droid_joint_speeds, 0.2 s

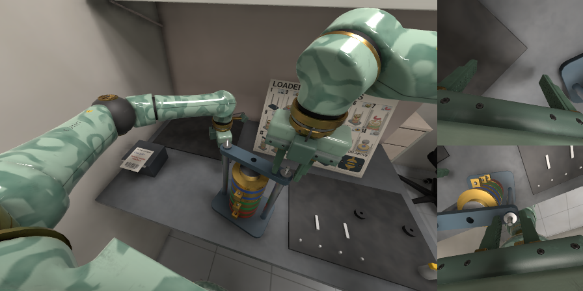R joints 113 18 -90 110 -108 108 62, 367 -21 265, 0 0 -100, -8 -100 0, 32. L joints 82 32 -88 80 109 -101 23, 542 193 63, 0 2 -100, -83 -55 -1, 110. Torso joints 359. Base. Camera 133 31 537, 64 27 -72, 39 -92 0

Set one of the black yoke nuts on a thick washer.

[0.26, 0.06, 0.10, -0.13, 0.19, 0.21, -0.28, 0.71, 0.00, 0.00, 0.00, 0.00, 0.00, 0.00, 0.00, 0.00, 0.000, 0.000, 0.000, 0.00]
